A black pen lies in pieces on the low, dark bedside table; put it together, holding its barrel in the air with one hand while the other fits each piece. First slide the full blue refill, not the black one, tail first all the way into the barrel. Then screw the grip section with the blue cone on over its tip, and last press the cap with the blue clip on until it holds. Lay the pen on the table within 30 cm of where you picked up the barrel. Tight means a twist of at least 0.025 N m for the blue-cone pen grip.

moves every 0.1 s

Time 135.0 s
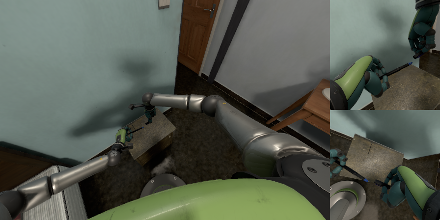C554 R476671349517584448473554580002t518534607i519557607m506545562r490543556l478542551e553595326 L443679334532581550540536416000t518463606i519443608m506455562r490457556l478458551e382607241

R499503493499506505500
R499503494500506505500
hold
R500501499
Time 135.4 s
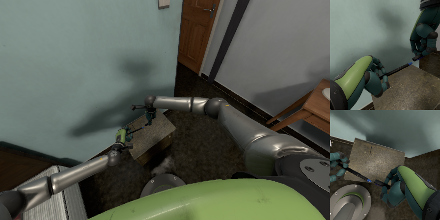C554 R475672347506585447476553581002t518534607i519557607m506545562r490543556l478542551e556597325 L443679334532581550540537416000t518463606i519443608m506455562r490457556l478458551e381607241

hold
hold
R502501497500503501500
R503501495500505501500
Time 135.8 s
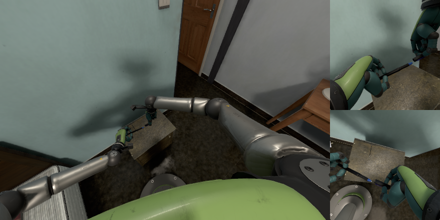C554 R475673346504585447478553582002t518534606i518557607m506545562r490543556l478542551e557597325 L443679334532581550540536416000t518463606i519443608m506455562r490457556l478458551e382607241

R504501494501506501500
R502500495501505501500
hold
hold
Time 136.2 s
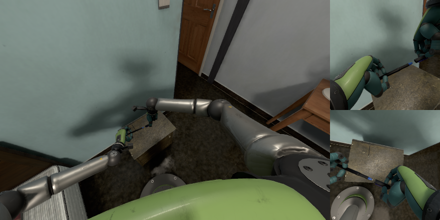C554 R476673344501585448482552584002t518534606i518557607m506545562r490543556l478542551e560598324 L443679334532581550540537416000t518463606i519443608m506455562r490457556l478458551e381607241

hold
R499501499500501501500
R497502498
R495502498
R492502497
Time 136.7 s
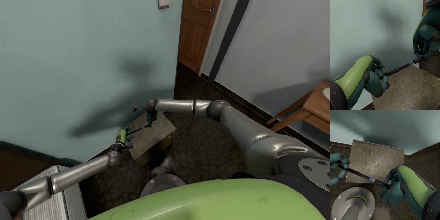C554 R474673344499585448482552584002t517534606i518557607m506545562r490543556l478542551e559599324 L443679334532581550540537416000t518463606i519443608m506455562r490457556l478458551e381607241

R491502496
R490502496
R492502498
R495502499
